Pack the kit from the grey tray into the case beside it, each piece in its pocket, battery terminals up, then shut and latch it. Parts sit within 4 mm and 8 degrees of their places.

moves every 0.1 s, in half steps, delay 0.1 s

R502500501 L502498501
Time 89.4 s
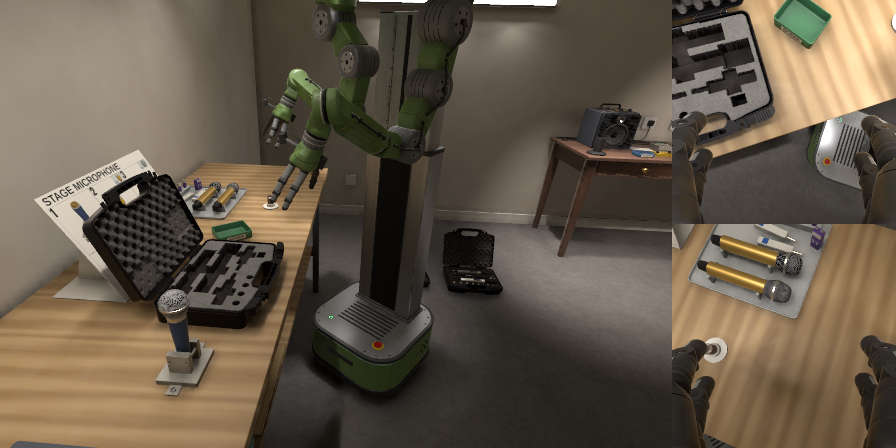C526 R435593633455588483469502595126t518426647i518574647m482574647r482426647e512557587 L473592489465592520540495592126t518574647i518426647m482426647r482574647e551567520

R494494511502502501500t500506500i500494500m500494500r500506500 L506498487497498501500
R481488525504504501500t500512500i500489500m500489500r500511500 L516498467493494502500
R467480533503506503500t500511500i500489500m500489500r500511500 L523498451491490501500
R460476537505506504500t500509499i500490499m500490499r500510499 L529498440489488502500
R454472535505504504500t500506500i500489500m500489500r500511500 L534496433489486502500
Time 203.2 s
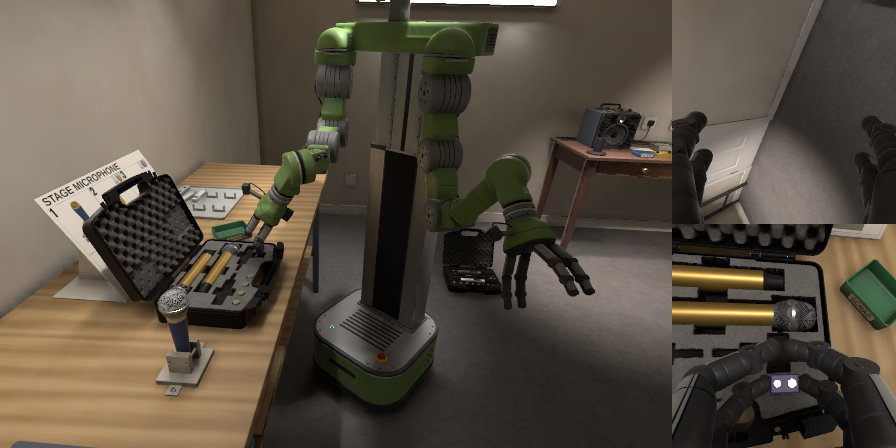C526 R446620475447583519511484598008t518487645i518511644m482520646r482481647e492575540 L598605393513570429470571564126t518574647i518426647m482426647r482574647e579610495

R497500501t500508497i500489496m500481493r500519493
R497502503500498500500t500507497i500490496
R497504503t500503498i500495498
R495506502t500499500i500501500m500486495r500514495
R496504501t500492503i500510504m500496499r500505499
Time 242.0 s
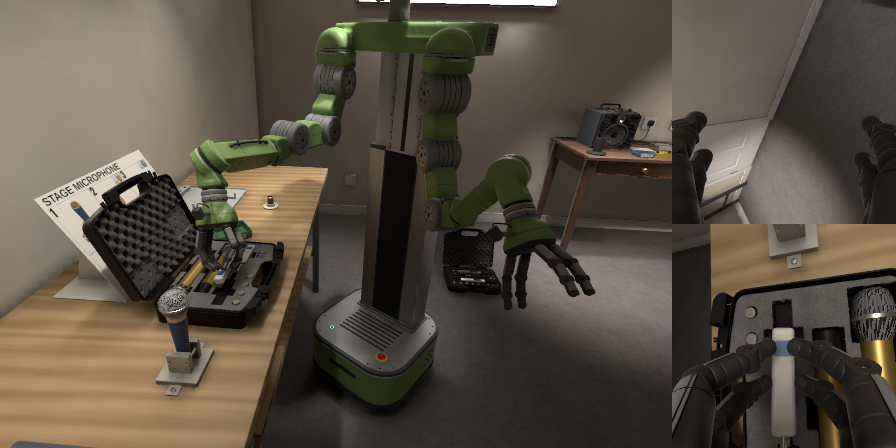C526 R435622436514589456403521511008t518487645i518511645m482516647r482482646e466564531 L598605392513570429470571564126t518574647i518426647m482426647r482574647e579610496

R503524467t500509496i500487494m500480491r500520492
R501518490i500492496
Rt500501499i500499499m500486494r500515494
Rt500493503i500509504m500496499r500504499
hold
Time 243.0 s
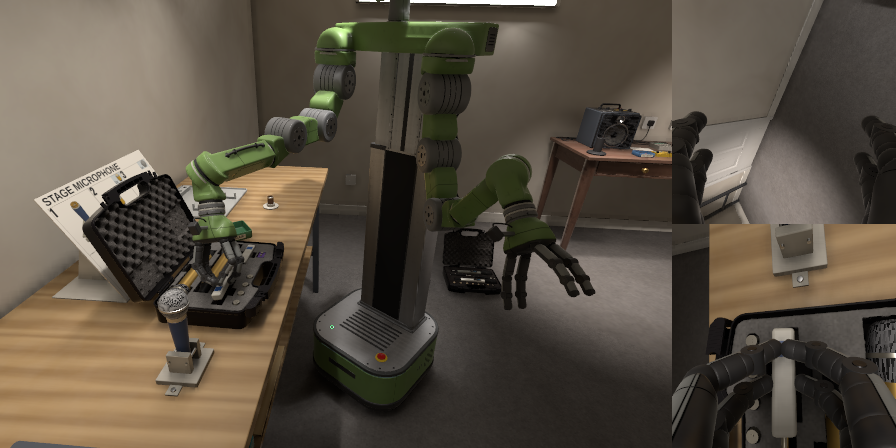C526 R435626432514588455403521511000t518492643i518504641m482516646r482483646e465563527 L598605393513570429470571564126t518574647i518426647m482426647r482574647e579610496

Rt500497502i500503502m500490497r500510497
Rt500493502i500509503m500496499r500504499
Rt500494502i500508503r500504499
Rt500501499i500499499m500488495r500511496
R501500503t500508497i500489495m500481492r500518493
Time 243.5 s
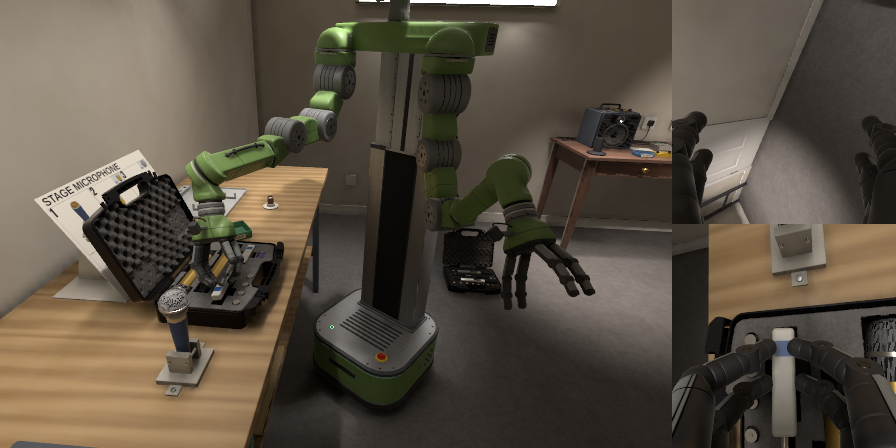C526 R435626432514588455403521511008t518487645i518511644m482516646r482482646e465563527 L598605393513570429470571564126t518574647i518426647m482426647r482574647e579610496

R500506500501498498500t500509496i500487494m500480491r500520492
R501508498i500492497e493502489 Le501498498
R499506497t500501500i500498500m500485494r500515494e494506492
R500504500498500499500t500494503i500508504m500495499r500505499e497508497
R501502503496500499500i500509504m500496499r500504499e499512502 Le499500496
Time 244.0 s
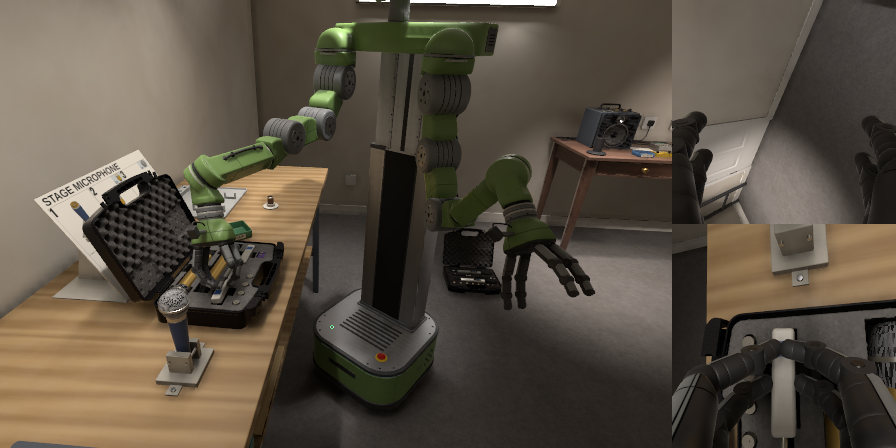C526 R435628431515588455403522510000t518490644i518506643m482516646r482483646e464564525 L598605393513570429470570564126t518574647i518426647m482426647r482574647e579610496

R501500504494500500500t500497501i500505502m500493498r500507498
R498500506t500505498i500494497m500485494r500515494
R498500506497500503500t500509496i500488494m500481492r500519492
R499500504497500508500i500489495m500480492r500519492
R504502501500500517500t500503498i500494497m500481492
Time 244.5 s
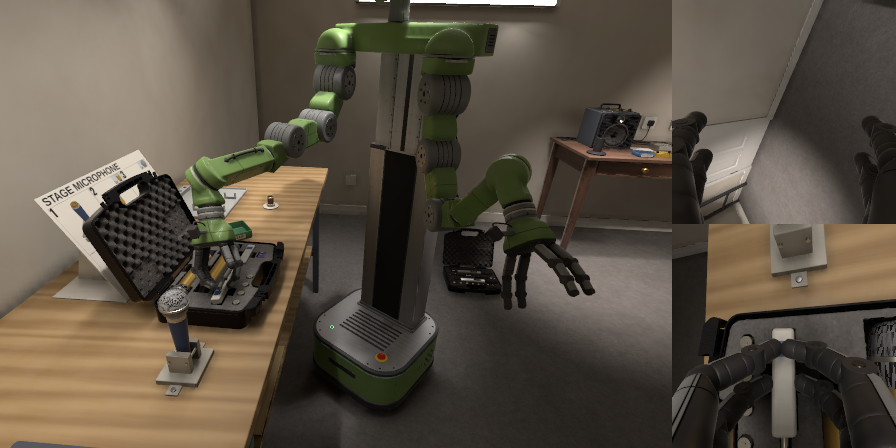C526 R435629431513587452402520509000t518492643i518505642m482516646r482483646e465568528 L598605393513570429470571564126t518574647i518426647m482426647r482574647e580610496

R510504501503500529500t500497501i500504502m500491497r500509497
R512500502503500529500t500493503i500509504m500496499r500504499
R508498503501500515500t500494502i500508503
Rt500501499i500499499m500489495r500511496
Rt500508496i500489495m500482492r500518493
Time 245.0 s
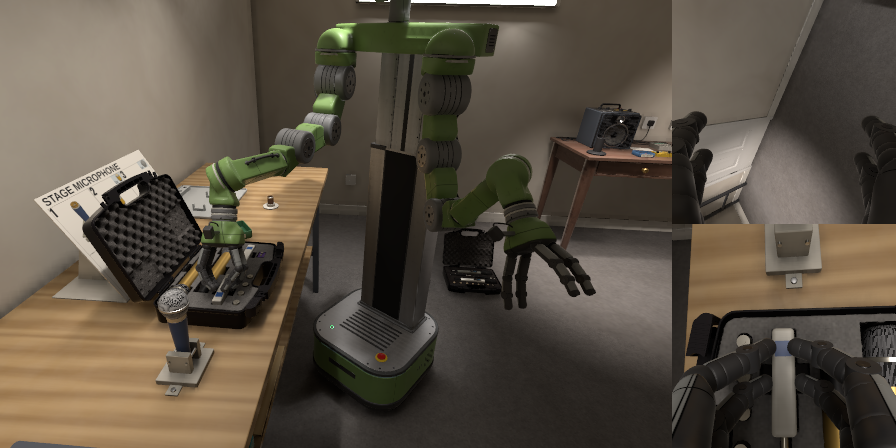C526 R436629431498589454400503509008t518487645i518511644m482516647r482482646e471572529 L599605393513570429470571564126t518574647i518426647m482426647r482574647e579610496

Rt500509496i500487494m500480491r500520492
Ri500491496m500481492
Rt500500501i500499500m500486495r500514495
Rt500494503i500509504m500496499r500504499
R497498503500498500500
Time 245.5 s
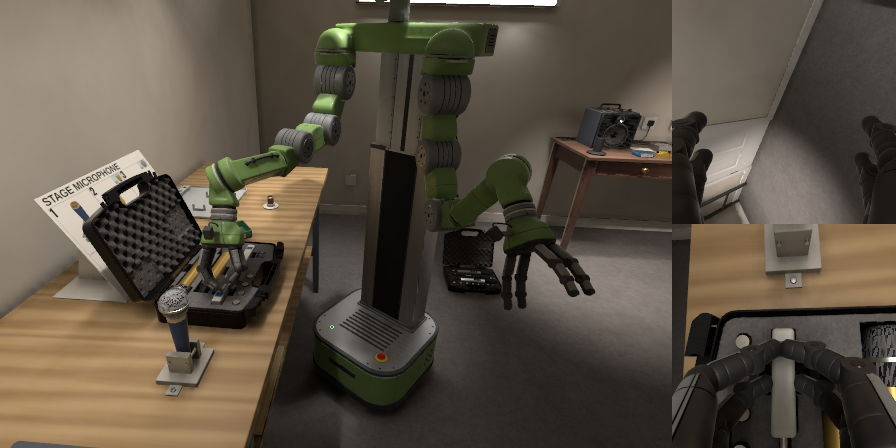C526 R436629431499589454400503509000t518490644i518506643m482516646r482482646e471572529 L598605393513570429470571564126t518574647i518426647m482426647r482574647e579610496

R497500503496498501500t500497501i500504502m500493498r500507498
R499498504491498501500t500505497i500493496m500485494r500515494
R500498506487500502500t500509496i500487494m500480492r500520492
R500496506487500502500r500520492
R502500505491500501500m500481492
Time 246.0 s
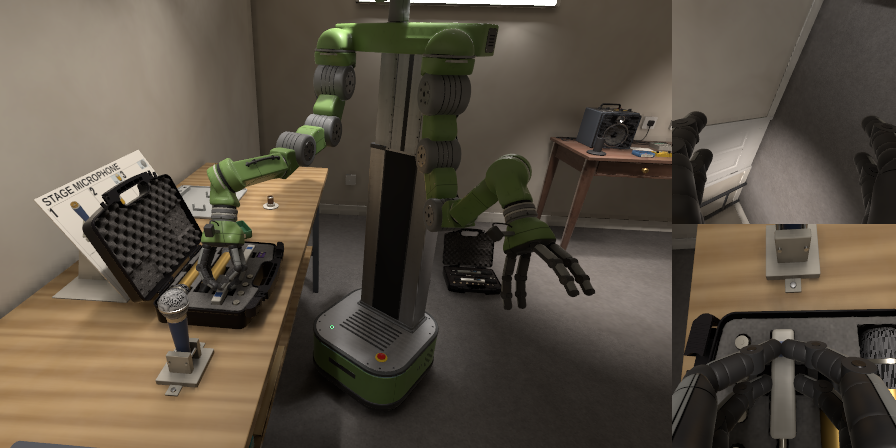C526 R436629431498585447400503508000t518492643i518504642m482515646r482482646e472576533 L598605393513570429470571564126t518574647i518426647m482426647r482574647e579610496

R501498503t500498501i500503501m500490496r500511496
R501498503498500499500t500494503i500509504m500496499r500504499
hold
Rt500501500i500499500m500489496r500511496
R499498502t500508496i500489494m500482492r500519492
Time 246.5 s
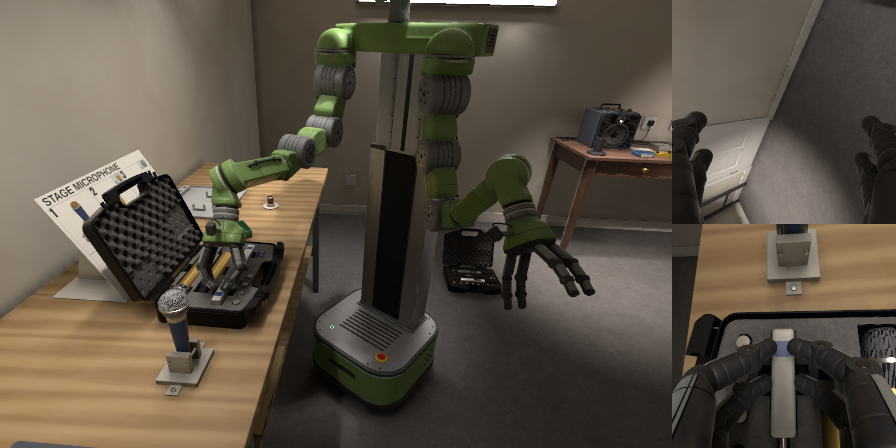C526 R436629431498584445400503508008t518487645i518511645m482516647r482482647e473577534 L598605393513570429470571564126t518574647i518426647m482426647r482574647e579610495

Rt500506497i500491495m500484493r500517493
Rt500496500i500503500m500493497r500508497
Rt500488503i500515504m500504500r500498500
Rt500486503i500518505m500507500r500495500
Rm500508501r500494501
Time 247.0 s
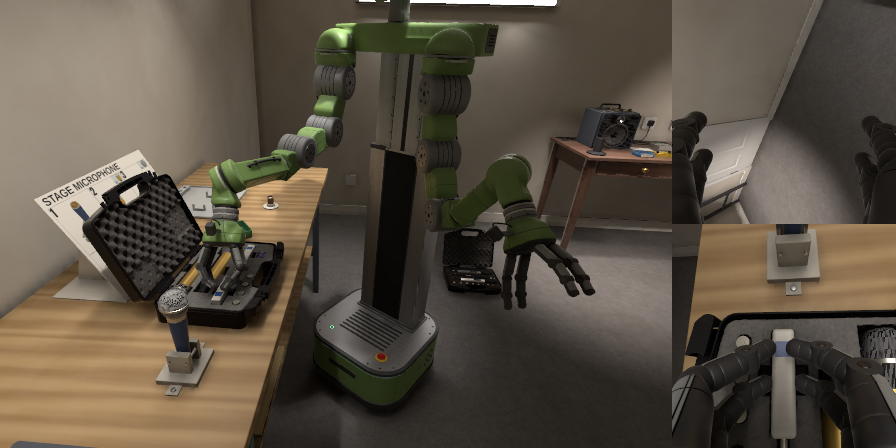C526 R436629431498584445400503508019t518481646i518516645m482519646r482480646e472577534 L598605393513570429470571564126t518574647i518426647m482426647r482574647e579610496

Rt500496501m500505501
Rr500498500
Rm500501500
Rm500501500
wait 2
R501478504m500502500
R497454508503502503500t500497500i500503500m500505500r500497500
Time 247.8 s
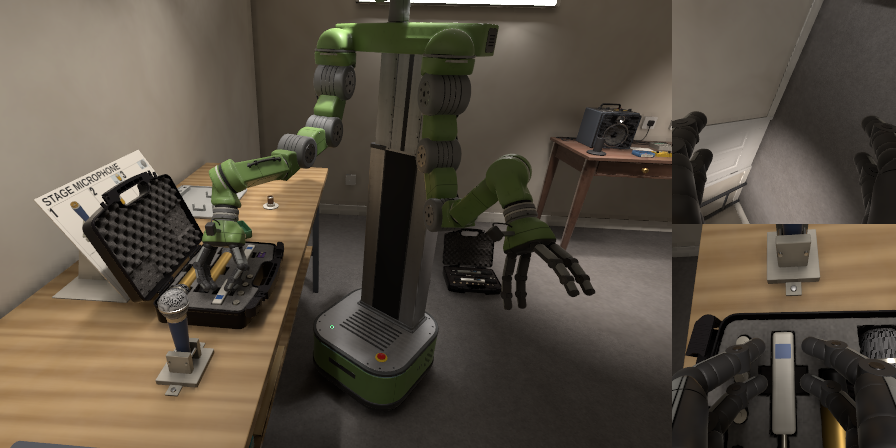C526 R436629431498584446400503508030t518477647i518523647m482522646r482477646e473577534 L598605393513570429470571564126t518574647i518426647m482426647r482574647e579610496

R490428518511504510500t500491500i500509500m500509500r500492500
R479412531521506518500t500486500i500514500m500513500r500487500
R462406542529508525500t500485500i500515500m500515500r500485500
R447408547532510530500
R436412550534510531500i500506500m500506500
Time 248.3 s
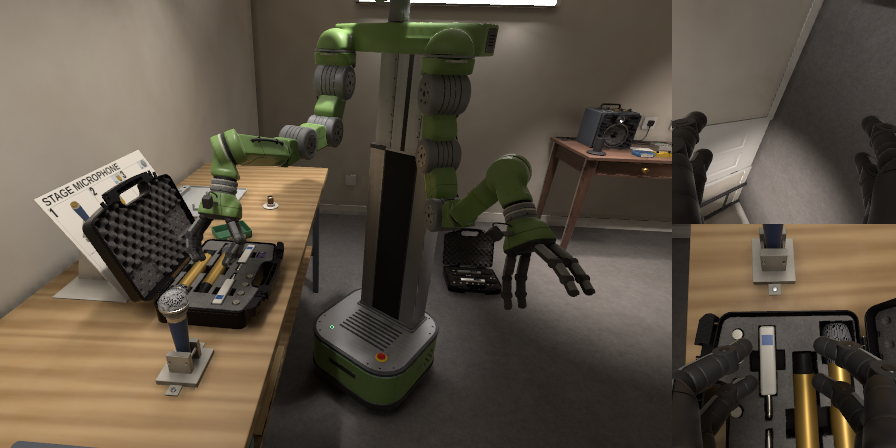C526 R429609438483590460402486512060t518461647i518538647m482538647r482463647e473566532 L599605393513570429470571564126t518574647i518426647m482426647r482574647e579610496

R430416549532510528500
R424420547531510528500
R420424548529510527500
R416428547527508526500
R413434544526508524500
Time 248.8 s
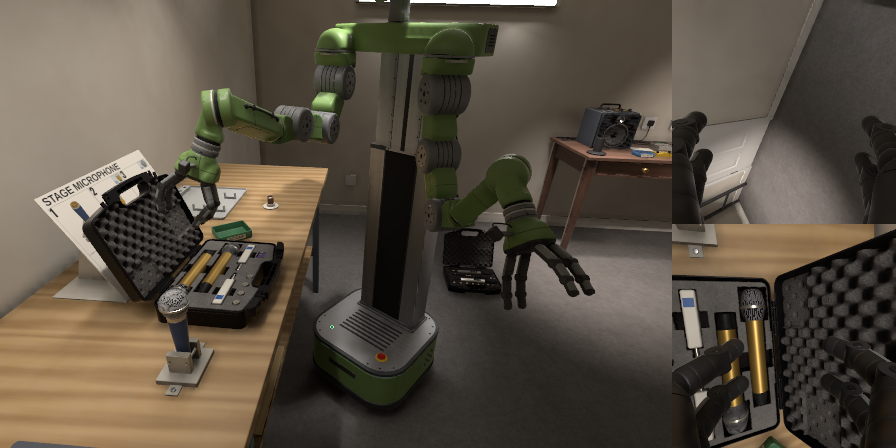C526 R409588451457590487410459513067t518459647i518541647m482541647r482459646e469551526 L598605393513570429470571564126t518574647i518426647m482426647r482574647e579610496

R416440540522508522500e470460477 Le501498498
R422446536521506520500e474464483
R439460529516504516500e477472486
R459472521509504512500
R478486514504502506500
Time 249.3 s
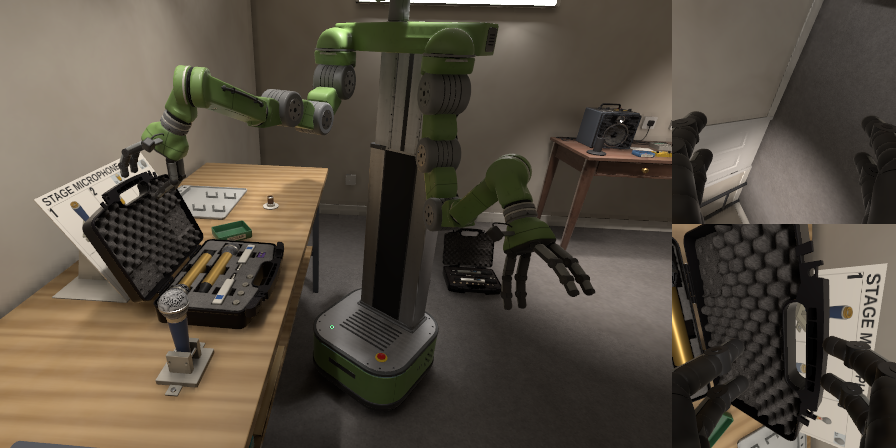C526 R389575460443582505418443508067t518459647i518541647m482541647r482459646e462542522 L598605393513570429470571564126t518574647i518426647m482426647r482574647e579610496

hold
hold
hold
R486510504
R473522505
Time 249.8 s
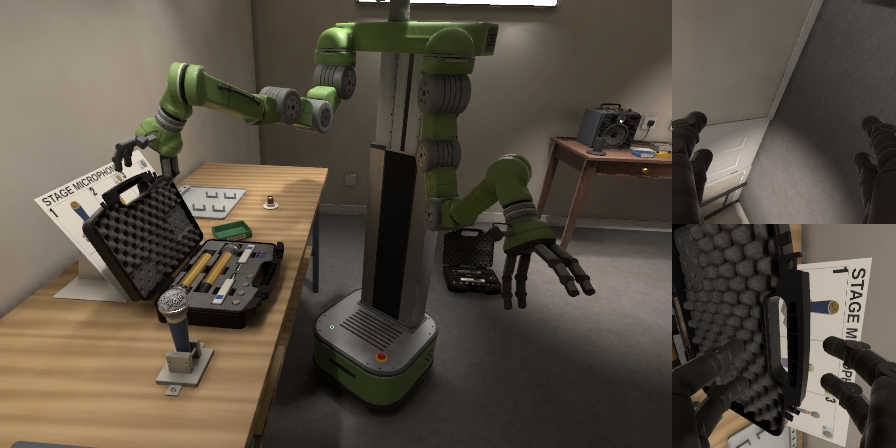C526 R387575461442581506419441508067t518459647i518541647m482541647r482459646e461542522 L599605393513570429470571564126t518574647i518426647m482426647r482574647e579610496

R472532507
R481538506
R492536506
R501532503
R512522502
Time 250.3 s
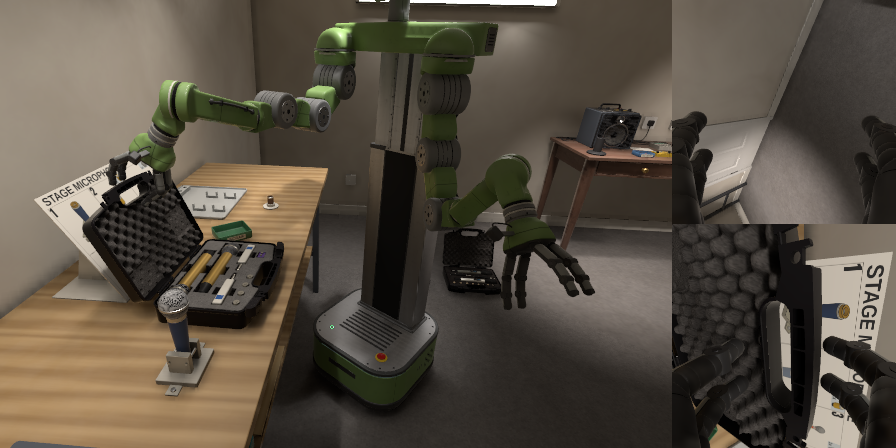C526 R382584461442581506419442508067t518459647i518541647m482541647r482459646e459546522 L598605393513570429470571564126t518574647i518426647m482426647r482574647e579610496

R523512502
R542500500
R558488497
R574480494i500498500m500498500
R585478494
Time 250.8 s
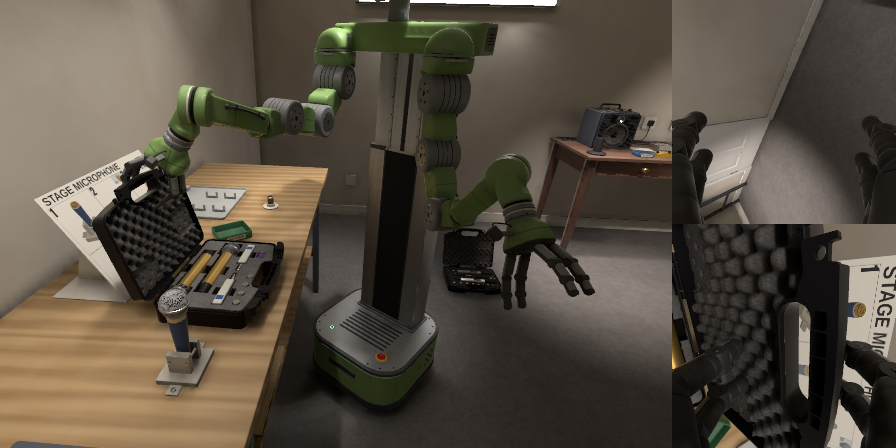C526 R394583460441581505420441508068t518459647i518543647m482543647r482459646e466550523 L598605393513570429470571564126t518574647i518426647m482426647r482574647e579610496

R587480494
R585482494501502503500i500498500m500498500
R580488494501502504500i500499500m500499500
R578494496502500507500
R578502496502500511500i500501500
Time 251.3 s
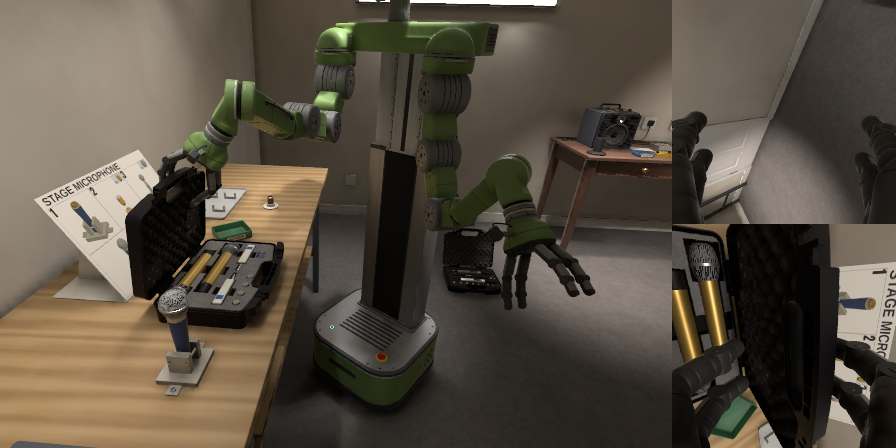C526 R417580457439579506422438508066t518459647i518541647m482541647r482459646e479553524 L598605392513570429470571564126t518574647i518426647m482426647r482574647e579610496

R580510494504502514500t500497500i500503500m500503500r500497500
R582520495503502516500
R580528494502500513500
R574544494501500509500t500497500i500504500m500504500r500496500
R569558497i500503500m500503500r500497500
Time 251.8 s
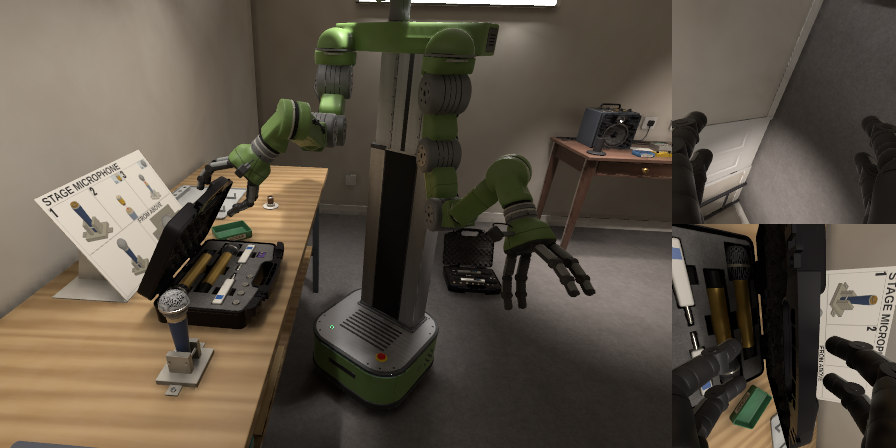C526 R438586455429571507430429507073t518455647i518544647m482544647r482456646e492560526 L599605393513570429470571564126t518574647i518426647m482426647r482574647e579610496

R560570498t500495500i500505500m500505500r500495500
R549570498t500498500i500503500m500503500
R540570499t500494500i500506500m500506500r500495500
R532568499t500497500i500503500m500503500r500498500
R525564500t500496500i500504500m500504500r500496500
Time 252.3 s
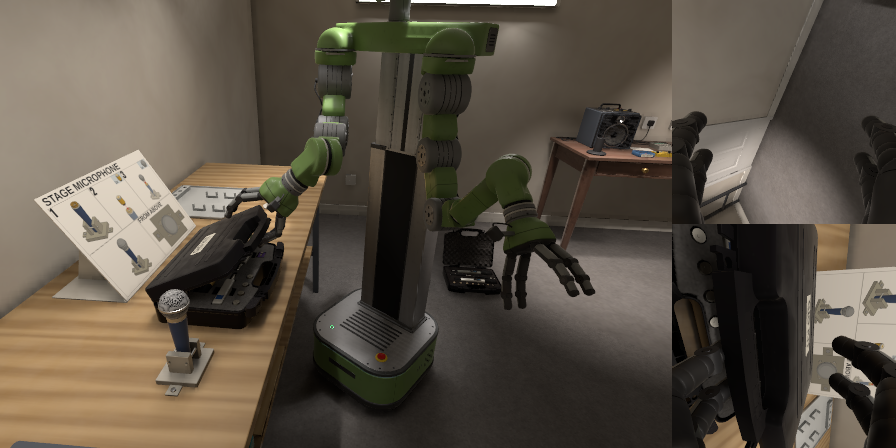C526 R451605454429570508430429507088t518447647i518551647m482551647r482449647e498567526 L598605393513570429470571564126t518574647i518426647m482426647r482574647e579610496

R521560501t500498500
R515550501r500498500
R512542502
R510534501t500501500
R508530501t500502500
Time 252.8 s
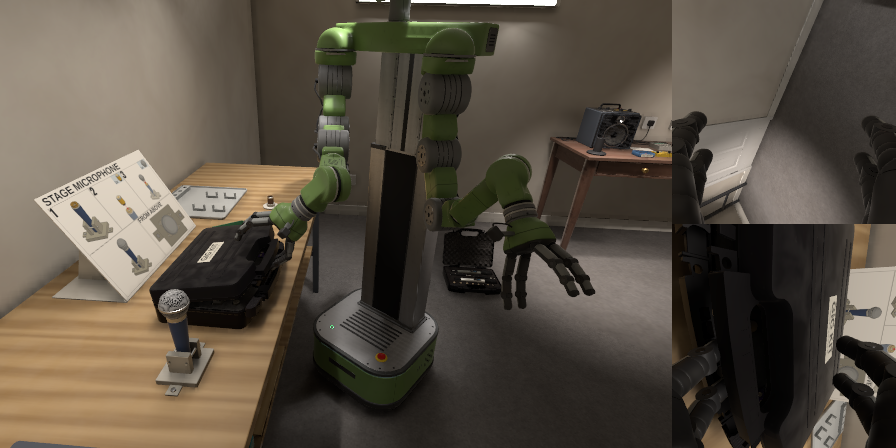C526 R455619454429570508430429507092t518444647i518553647m482553647r482447647e500571526 L598605393513570429470571564126t518574647i518426647m482426647r482574647e579610496

R508520501
R512514502t500502500
R512508502t500503500
R509504503
R508502503
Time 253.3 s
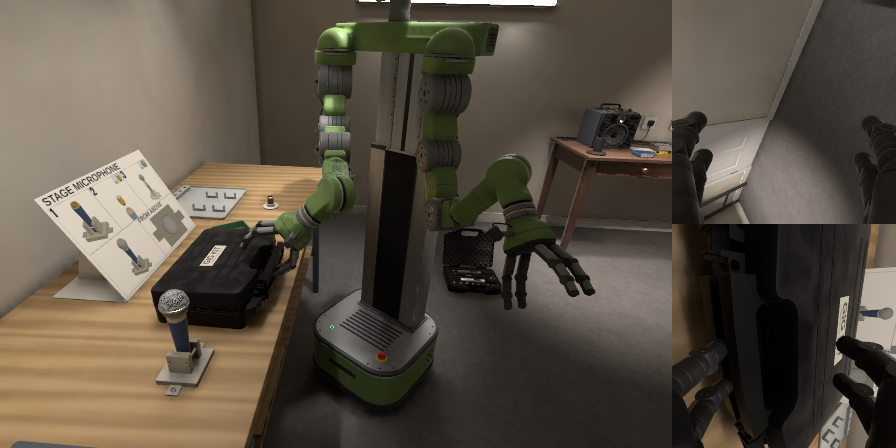C526 R457623453429570507430429507090t518447646i518553647m482553647r482447647e501572526 L598605393513570429470571564126t518574647i518426647m482426647r482574647e579610496

R506502502
R506502502
R506502502
R509504503
R512504502t500499500
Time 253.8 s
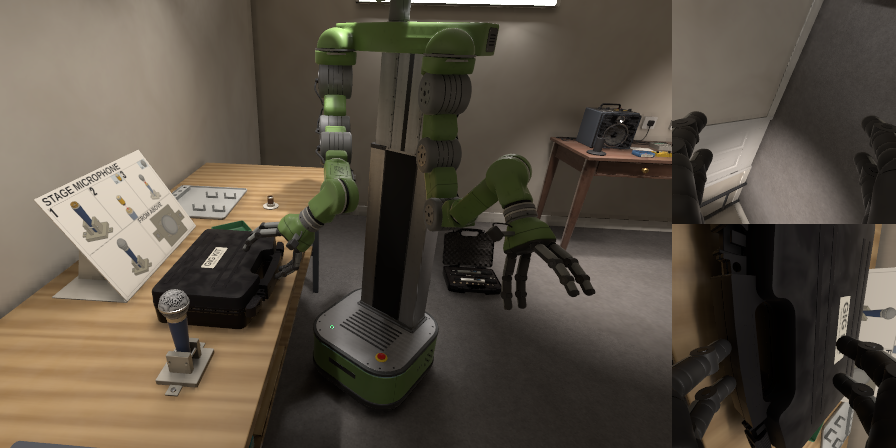C526 R459624453429570507430429507089t518448646i518553647m482553647r482447647e502572526 L598605393513570429470571564126t518574647i518426647m482426647r482574647e579610496

R510502501
hold
hold
hold
R502476505
R504456514e500498511
